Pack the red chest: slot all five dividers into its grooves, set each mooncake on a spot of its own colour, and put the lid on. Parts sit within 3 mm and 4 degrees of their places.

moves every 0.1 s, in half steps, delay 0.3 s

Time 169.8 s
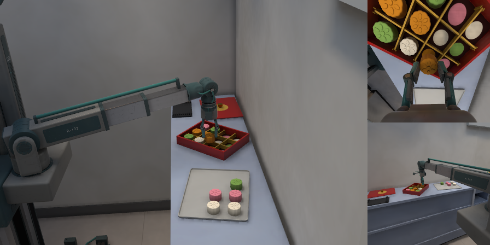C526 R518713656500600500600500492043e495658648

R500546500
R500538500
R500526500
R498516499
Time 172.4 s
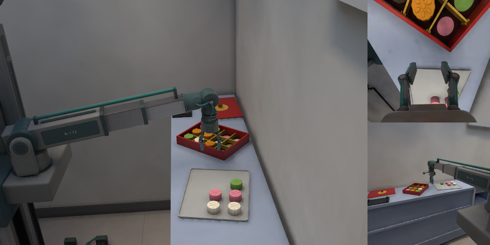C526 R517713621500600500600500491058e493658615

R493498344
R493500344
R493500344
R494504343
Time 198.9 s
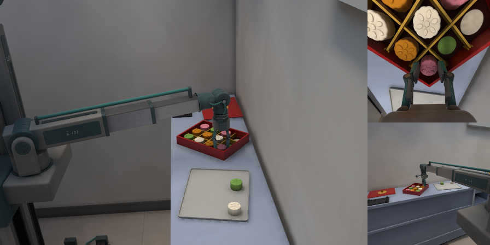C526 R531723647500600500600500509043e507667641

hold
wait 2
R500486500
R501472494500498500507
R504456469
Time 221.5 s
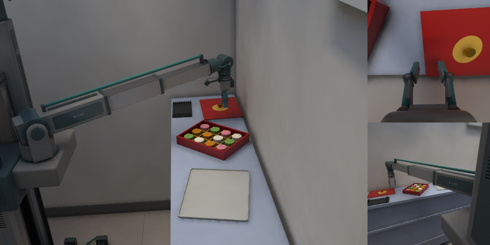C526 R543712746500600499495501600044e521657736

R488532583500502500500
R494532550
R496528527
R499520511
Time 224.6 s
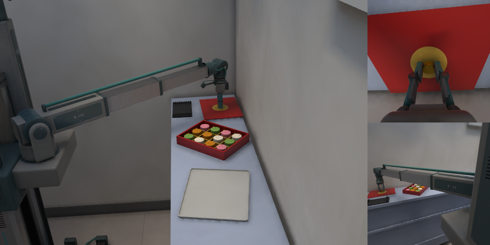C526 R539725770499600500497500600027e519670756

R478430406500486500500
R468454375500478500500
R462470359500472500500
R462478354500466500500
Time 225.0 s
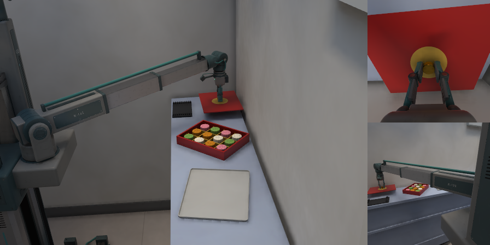C526 R538713764499600500495500600027e518658750

R462484354500464500500
R466490351500462500500
R468492352500464500500
R470494351500464500500
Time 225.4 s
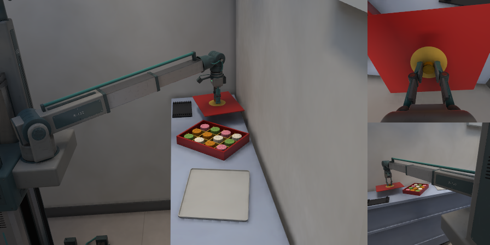C526 R532709742500600500478500597027e511655729

R472496352500464500500
R474498353500462500500
R476500352500462500500
R481502352500462500500
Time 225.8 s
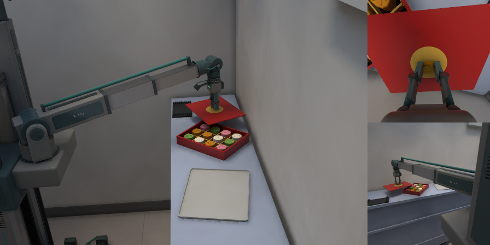C526 R527709716500600500456500590027e506654707

R482504355500462500500
R486508361498464499500
R489512371498466499500
R491516392498472499500
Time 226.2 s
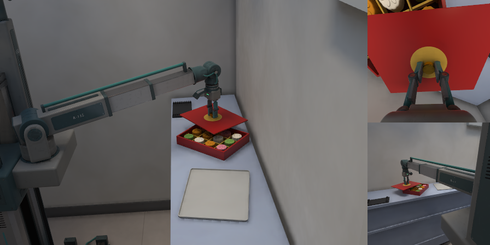C526 R524709693500600501439499579027e501655686

R494520413500478500500
R496520443500486500500
R497518468
R500514487
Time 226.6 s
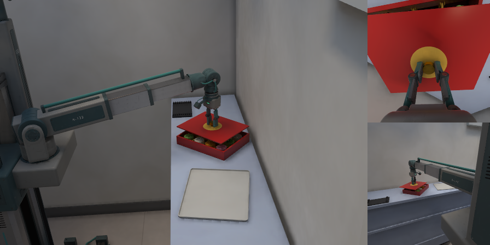C526 R523711677500600500428500569027e499657670

hold
hold
R500500500
hold
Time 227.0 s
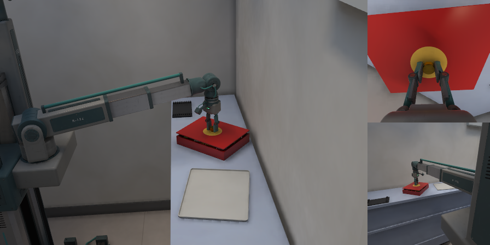C526 R523714673500600500426500567027e499659666

hold
R500500500
R498502499
R498506499
R498508499
R500508500
R500508500
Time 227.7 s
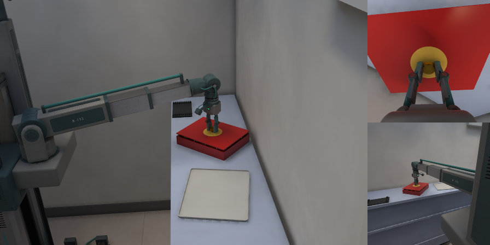C526 R523715673500600500426500567027e499660666

R500508500
R500508500
R500508500
hold
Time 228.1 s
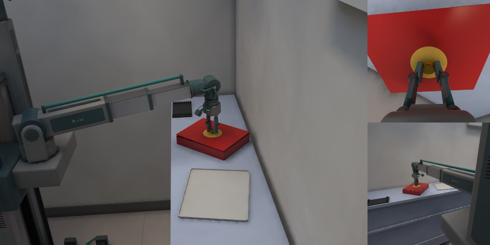C526 R523716673500600500426500567027e499662666

hold
R500498500500500500500
hold
hold
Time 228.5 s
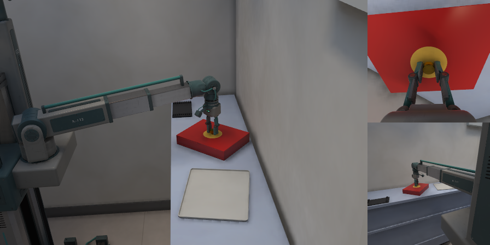C526 R523717673500600500426500567027e499662666

hold
R500500500500500500517
hold
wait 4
R500500500500500500540
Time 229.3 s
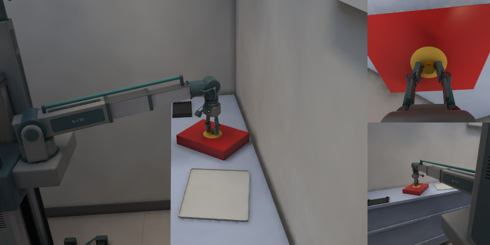C526 R523717673500600500426500567044e498662666

R500492500500500500540
R498480499499500502540
R495458497499500502536
R488438497
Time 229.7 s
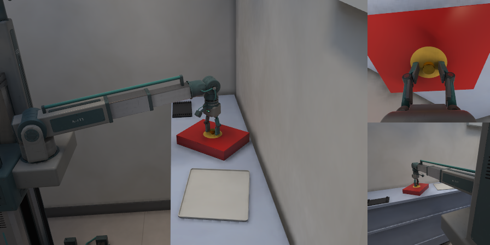C526 R523717673500600500426500567054e498662666

R471420491
R451412486
R426418479
R406432474
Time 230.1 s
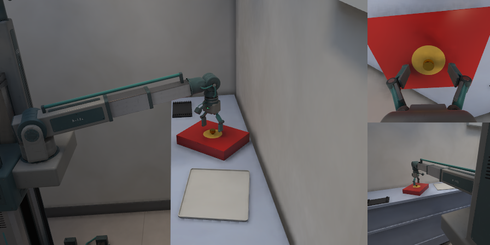C526 R522711673500600500426500567094e497655666

R396452471
R398468472
R416482476
R439492485
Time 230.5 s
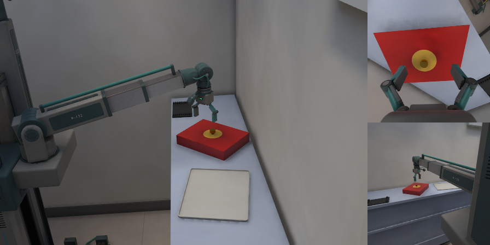C526 R510698670500600500426500567096e485645663

R463496489
hold
hold
hold
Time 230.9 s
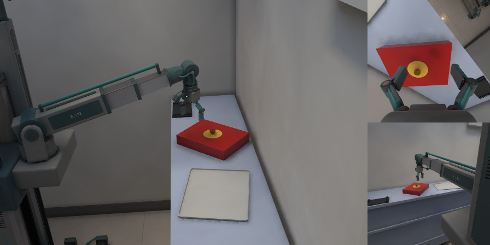C526 R498695666500600500426500567096e474643660

hold
hold
hold
hold
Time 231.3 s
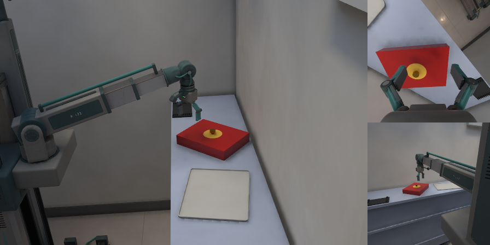C526 R496695666499600500426500567096e473643659

hold
hold
hold
hold
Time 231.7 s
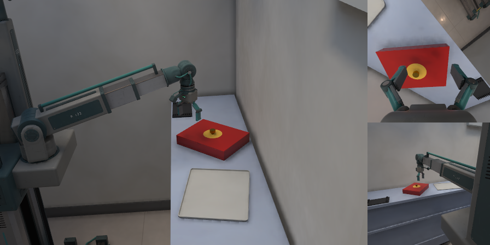C526 R496695666499600500426500567096e473643659

hold
hold
hold
hold
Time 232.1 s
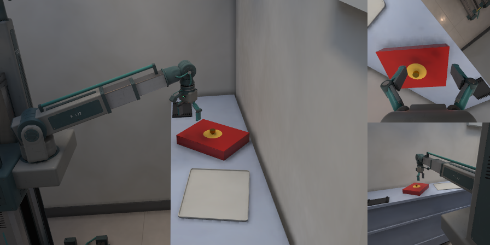C526 R496695666499600500426500567096e473643659

done
